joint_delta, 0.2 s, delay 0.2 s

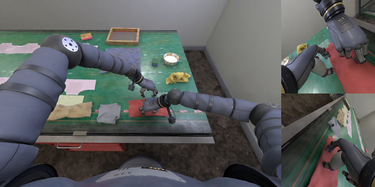R joints 52 41 -86 106 67 -40 -32, 426 -49 871, 17 1 -99, 0 100 1, 40, tips 15 19 124, 23 74 125, 6 75 125, -10 40 66, -21 39 60. L joints 93 1 -144 66 4 32 89, 523 -47 897, -9 -1 -100, 4 100 -2, 40, tips 15 -19 124, 23 -74 126, 6 -75 126, -10 -40 66, -21 -39 59. Torso joints 800. Base. Head 0 55. Camera 122 0 1501, 57 0 -82, 0 -100 0

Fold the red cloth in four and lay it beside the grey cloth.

R498499499496501502497501t500500500i500500500m500500500l500500500 L500500500500500500500499t500500500i500500500m500500500r500500500l500500500 B500500500
